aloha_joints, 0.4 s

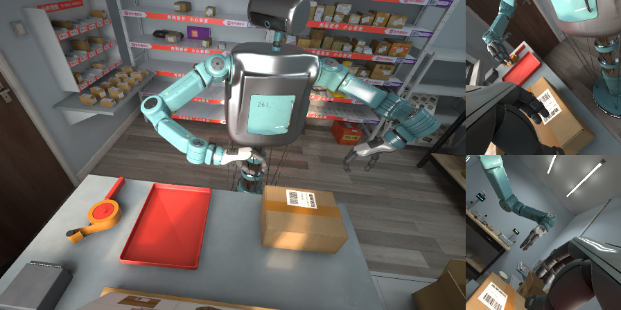R joints 43 58 -55 107 -37 37 97, 416 -109 266, 14 69 -71, 14 70 70, 30, tips 15 24 125, 21 69 125, 4 69 125. L joints 72 50 -56 91 104 -93 -60, 445 250 290, 2 12 -99, 17 98 12, 50, tips 15 -15 125, 21 -80 126, 4 -79 125. Torso joints 460. Base. Camera 942 -283 797, -75 12 -66, 10 99 6
[1.249, 0.874, -0.985, 1.587, 1.808, -1.622, -1.049, 0.52, 0.015, -0.015, 0.125, 0.021, -0.080, 0.126, 0.004, -0.079, 0.125, 0.746, 1.010, -0.966, 1.862, -0.637, 0.648, 1.699, 0.31, 0.015, 0.024, 0.125, 0.021, 0.069, 0.125, 0.004, 0.069, 0.125, 0.460, 0.000, 0.000, 0.000]

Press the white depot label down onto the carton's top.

done
